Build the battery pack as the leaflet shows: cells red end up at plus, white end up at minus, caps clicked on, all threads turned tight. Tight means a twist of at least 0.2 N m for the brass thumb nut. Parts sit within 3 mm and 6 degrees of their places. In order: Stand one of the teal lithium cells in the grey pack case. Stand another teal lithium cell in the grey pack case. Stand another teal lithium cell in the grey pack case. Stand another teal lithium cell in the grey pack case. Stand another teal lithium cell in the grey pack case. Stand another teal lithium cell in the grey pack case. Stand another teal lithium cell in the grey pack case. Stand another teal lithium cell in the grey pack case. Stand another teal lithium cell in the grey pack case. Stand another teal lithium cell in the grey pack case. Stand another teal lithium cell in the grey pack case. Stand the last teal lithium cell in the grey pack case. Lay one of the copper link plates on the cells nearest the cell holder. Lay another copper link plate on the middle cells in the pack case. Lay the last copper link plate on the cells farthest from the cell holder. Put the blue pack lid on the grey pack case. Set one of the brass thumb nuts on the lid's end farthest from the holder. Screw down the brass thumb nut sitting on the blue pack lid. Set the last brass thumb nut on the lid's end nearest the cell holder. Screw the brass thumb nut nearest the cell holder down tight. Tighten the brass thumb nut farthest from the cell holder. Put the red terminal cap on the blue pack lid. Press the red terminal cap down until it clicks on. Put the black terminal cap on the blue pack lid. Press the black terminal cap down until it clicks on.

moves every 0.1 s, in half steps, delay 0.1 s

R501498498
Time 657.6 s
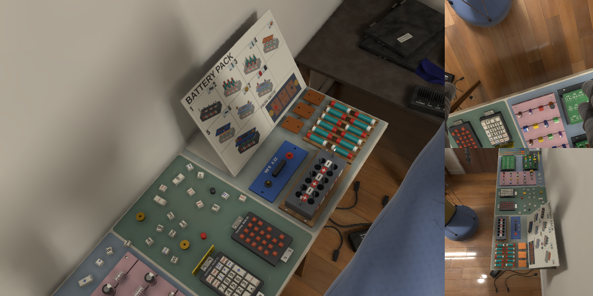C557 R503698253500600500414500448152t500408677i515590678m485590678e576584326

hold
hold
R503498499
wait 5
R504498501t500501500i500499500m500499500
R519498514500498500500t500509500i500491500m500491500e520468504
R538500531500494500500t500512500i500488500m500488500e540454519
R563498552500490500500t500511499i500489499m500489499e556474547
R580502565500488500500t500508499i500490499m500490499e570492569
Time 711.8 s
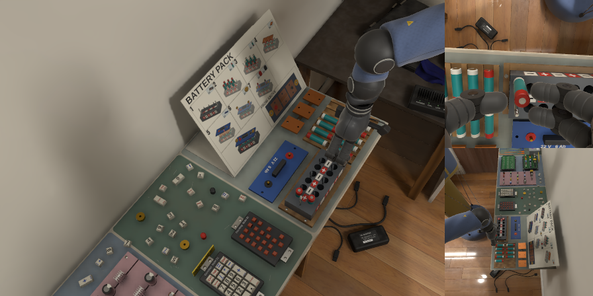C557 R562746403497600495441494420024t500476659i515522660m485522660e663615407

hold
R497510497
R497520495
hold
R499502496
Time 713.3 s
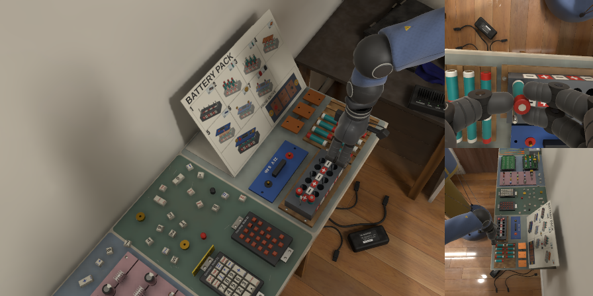C557 R562749403497600495441494420008t500483659i515513660m485514661e662617408

Ri500495500
Rt500501499i500500499m500499499
Rt500504498i500499498m500497499
Rt500506497i500497498m500495499
R499496497i500496498m500495498
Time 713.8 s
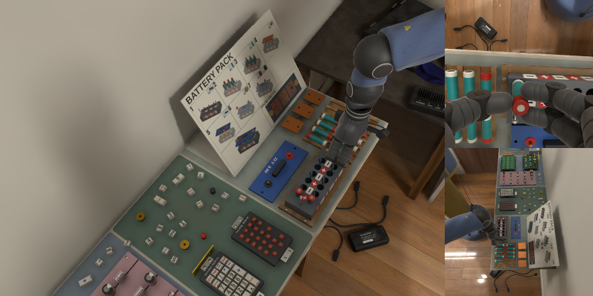C557 R562749403497600495441494420006t500483658i515510660m485513660e662617408

R499494497i500497499m500496499
R499488497m500496498
R499468497
R499446497500498500500
R492438493500492500500e502464494
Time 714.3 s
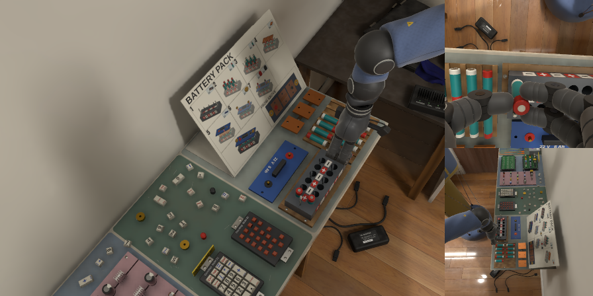C557 R562743403496600495441494419006t500483658i515510660m485513660e664613407

R481444488500482500500e489462496
R466466481500468500500e464478501
R455488477498454499500t500505498i500497499m500495498e448488504
R445498474498444499500t500506497i500496498m500494497e436490505
R440500470498438499500e425490503
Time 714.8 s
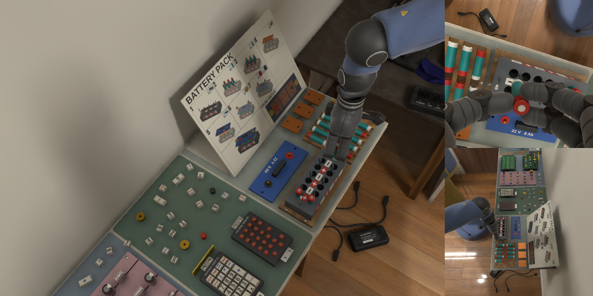C557 R554736399498600493467493406005t500484658i515510660m485513660e656607407

R441498468498436499500e420492502
R443498469500440500500e425490499
R450502473499448502500e434494498
R461508479499458502500
R475528488499474502500
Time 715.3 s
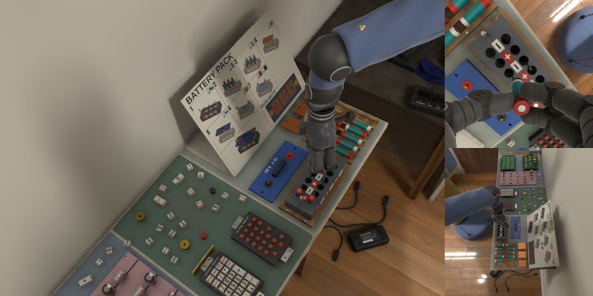C557 R538737391502600492525492403005t500484658i515510659m485513660e633603407

R488548492500488500500
R497548497500496500500t500505498i500497499
R499534497t500504499m500495498
R499516496i500498499
Rt500504498
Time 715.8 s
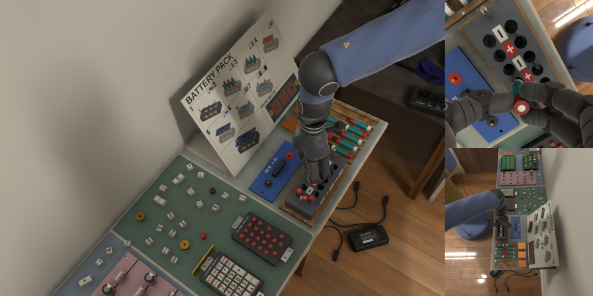C557 R537748391503600491530491405005t500484659i515510660m485513660e629610408

Rm500495497
hold
R499498497
R501502498503500503500
R501504496504500508500
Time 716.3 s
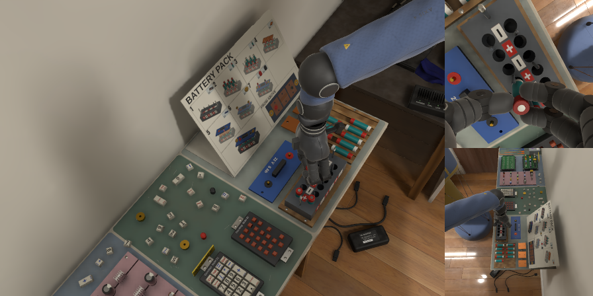C557 R537748390502600493530492405005t500484659i515510660m485513660e630611408

R501504496
R501504498
R499506497
R499508497e494506500
R499520497e491514501
